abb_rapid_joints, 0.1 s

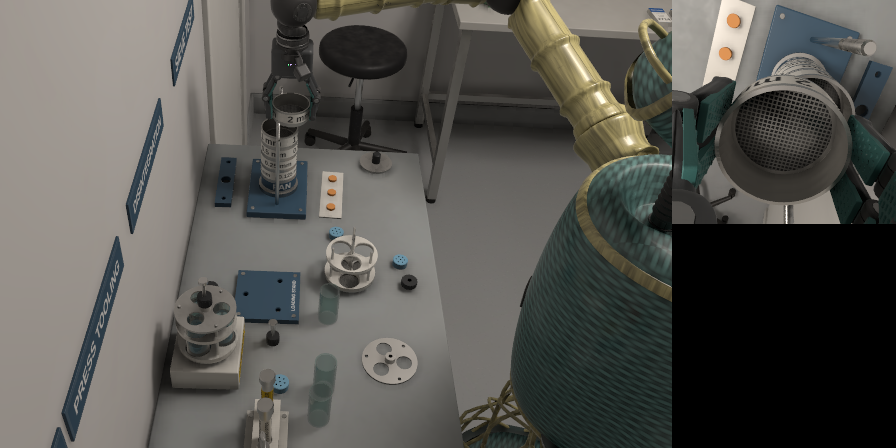R joints 118 39 73 94 112 91 -65, 771 -160 1027, -1 0 -100, 89 45 -1, 76. Torso joints 498. Camera 187 951 1868, 28 -68 -68, -90 -44 7
MoveAbsJ [118.5,38.6,73.5,93.9,112.4,90.7,-64.9], vmax, fine, tool0;
g_MoveTo 75.9;
Set_torso [497.8];

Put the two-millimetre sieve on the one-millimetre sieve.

MoveAbsJ [117.6,36.5,73.3,91.1,112.0,90.0,-65.7], vmax, fine, tool0;
g_MoveTo 66.2;
